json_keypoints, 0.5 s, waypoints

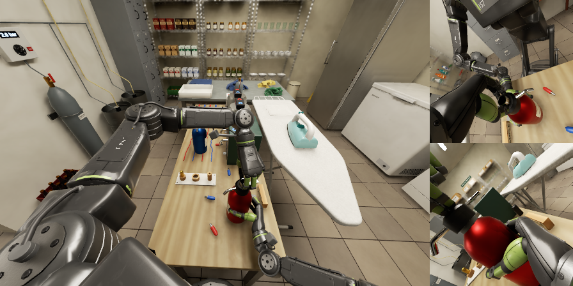R 424 113 113, 22 97 -9, 98 -22 1, 90, tips 15 -11 122, 21 94 127, 5 93 126, -12 93 122, -27 92 108. L 418 110 254, 1 0 -100, 69 72 1, 18, tips 15 -30 124, 24 -65 125, 6 -62 124, -10 -42 56, -22 -42 51. Base. Head 30 39. Camera 98 45 691, 67 39 -64, 50 -87 0
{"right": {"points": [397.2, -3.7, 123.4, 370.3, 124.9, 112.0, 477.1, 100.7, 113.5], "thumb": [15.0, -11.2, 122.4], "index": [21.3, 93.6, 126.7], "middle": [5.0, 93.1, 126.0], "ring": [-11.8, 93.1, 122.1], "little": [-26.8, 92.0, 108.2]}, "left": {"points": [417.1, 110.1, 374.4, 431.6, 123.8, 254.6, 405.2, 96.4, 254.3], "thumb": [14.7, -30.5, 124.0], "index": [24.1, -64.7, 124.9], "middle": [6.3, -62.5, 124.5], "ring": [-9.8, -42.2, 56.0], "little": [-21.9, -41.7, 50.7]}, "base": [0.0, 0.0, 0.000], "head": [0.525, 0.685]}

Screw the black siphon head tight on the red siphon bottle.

{"right": {"points": [398.0, -5.6, 122.9, 378.2, 121.4, 112.4, 470.4, 100.6, 112.4], "thumb": [12.9, 6.8, 124.4], "index": [20.9, 82.7, 128.1], "middle": [4.7, 79.3, 124.8], "ring": [-11.8, 87.9, 122.6], "little": [-27.1, 88.1, 109.2]}, "left": {"points": [416.0, 109.9, 374.3, 428.5, 107.0, 254.4, 406.1, 113.5, 254.2], "thumb": [16.0, -45.4, 119.3], "index": [22.7, -56.4, 122.6], "middle": [6.2, -57.6, 122.7], "ring": [-9.9, -42.0, 56.5], "little": [-21.5, -41.3, 51.3]}, "base": [-0.1, 0.1, 0.000], "head": [0.525, 0.686]}
